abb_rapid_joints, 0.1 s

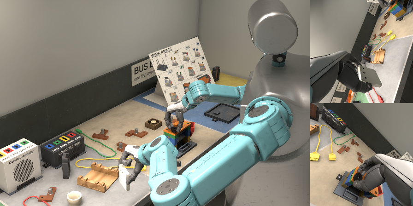R joints 14 43 -30 127 10 -96 68, 406 -287 133, 0 0 -100, 88 -47 0, 26, tips 16 27 124, 24 68 125, 7 68 126. L joints 63 56 -86 128 13 -53 44, 458 151 192, 43 9 -90, -68 68 -26, 37, tips 15 -11 125, 15 -82 125, 6 -45 63. Torso joints 432. Base. Camera 32 1207 1002, 26 -86 -44, -95 -30 1
T_ROB_R: MoveAbsJ [14.4,43.4,-29.7,127.0,10.1,-95.6,67.6], vmax, fine, tool0;
T_ROB_R: g_MoveTo 26.5;
T_ROB_R: Set_thumb [15.7,26.5,124.5];
T_ROB_R: Set_index [23.9,67.5,125.2];
T_ROB_R: Set_middle [6.7,68.4,125.9];
T_ROB_L: MoveAbsJ [62.6,55.6,-85.8,127.8,12.6,-52.9,43.8], vmax, fine, tool0;
T_ROB_L: g_MoveTo 37.5;
T_ROB_L: Set_thumb [15.0,-10.9,124.6];
T_ROB_L: Set_index [15.5,-81.9,125.3];
T_ROB_L: Set_middle [6.3,-44.8,63.1];
Set_torso [431.7];
Set_base [0.0,0.0,0.0];

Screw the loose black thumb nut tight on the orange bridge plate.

T_ROB_R: MoveAbsJ [11.6,55.0,-27.4,127.2,25.2,-74.2,49.6], vmax, fine, tool0;
T_ROB_R: g_MoveTo 31.8;
T_ROB_R: Set_thumb [15.7,23.5,124.5];
T_ROB_R: Set_index [23.9,69.5,125.3];
T_ROB_R: Set_middle [6.8,70.2,125.9];
T_ROB_L: g_MoveTo 22.1;
T_ROB_L: Set_thumb [15.6,-28.9,122.6];
T_ROB_L: Set_index [16.2,-63.6,123.2];
T_ROB_L: Set_middle [6.3,-44.9,63.1];
